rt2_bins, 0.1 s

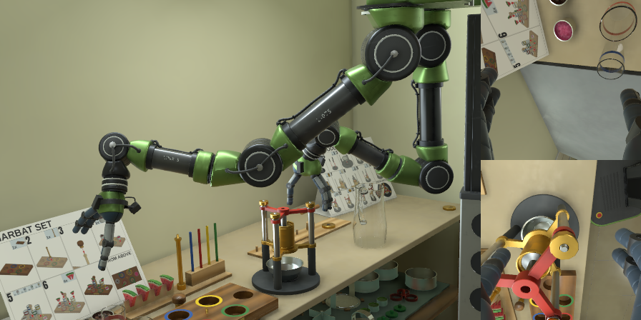R 397 -90 244, 0 0 -100, -98 21 1, 112, tips 0 -65 146, 12 65 147, -12 64 147. L 728 506 275, 47 14 -87, -80 49 -35, 126, tips 0 75 145, 12 -74 147, -12 -74 147. Base. Camera -213 1584 744, 44 -88 -20, -90 -43 -5

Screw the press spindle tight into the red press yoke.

0 127 128 132 128 127 127 27 128 128 128 128 128 128 128 128 128 128 128 128 128 128 128 0 128 128 128 128 128 128 128 128 128 128 128 128
